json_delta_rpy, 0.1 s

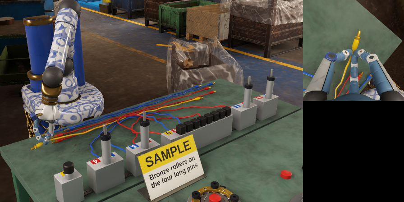R 428 -256 62, 1 -26 -96, -100 -3 0, 0, tips 0 -12 147, 6 4 148, -3 5 143. Base. Camera 1654 -671 764, -73 56 -40, 61 79 -1

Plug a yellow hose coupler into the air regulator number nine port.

{"arm": {"position": {"x": 7.4, "y": -2.2, "z": 5.0}, "rotation": {"roll": -0.2, "pitch": -0.2, "yaw": 4.0}, "grip": 0.15}}
